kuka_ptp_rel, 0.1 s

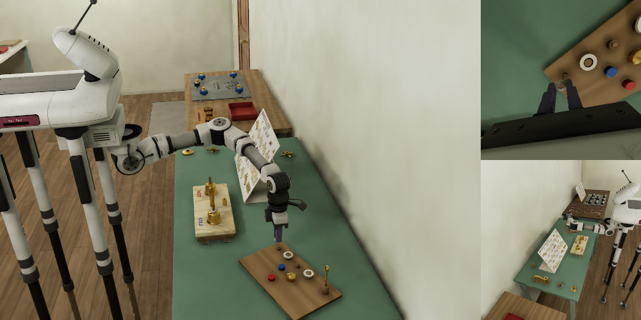R joints -17 97 101 88 82 80 111, 750 -249 62, 0 0 -100, 0 -100 0, 20. Torso joints 674. Base. Camera 474 -1448 1027, 11 88 -47, 99 -14 -3

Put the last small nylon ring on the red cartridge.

PTP_REL {A1 -3.21, A2 0.97, A3 -0.71, A4 3.01, A5 -0.49, A6 0.23, A7 0.24}
GRIP(11.4)
